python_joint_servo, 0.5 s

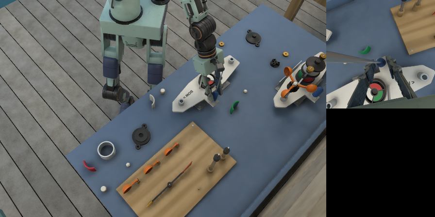R joints -59 24 -5 119 -3 12 8, 350 426 103, 28 32 -90, 75 -66 0, 36. Torso joints 378. Base. Camera 926 315 1004, -46 -8 -88, -17 99 0
arm.servo_j([-1.028, 0.422, -0.092, 2.083, -0.046, 0.201, 0.148])
arm.gripper.move(0.036)
torso.move(0.378)
base.move(0.000, 0.000, 0.000)

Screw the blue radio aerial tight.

arm.servo_j([-0.357, 0.524, 0.493, 1.995, 0.190, 0.357, -0.942])
